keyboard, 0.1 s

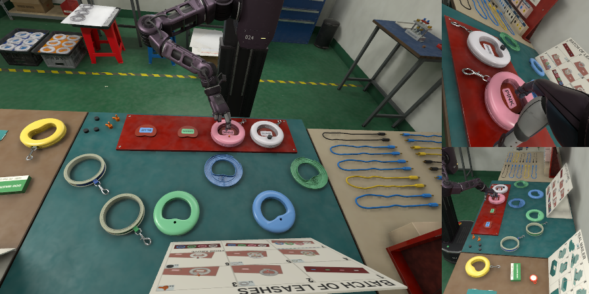R 58 600 632, 0 100 -4, 59 -3 -81, 81, tips 12 -10 103, 20 89 104, 6 89 105, -8 34 56, -18 33 50. Base. Camera 648, 8 77 63, 100 -10 0

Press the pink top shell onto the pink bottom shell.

> d4 r1 s6
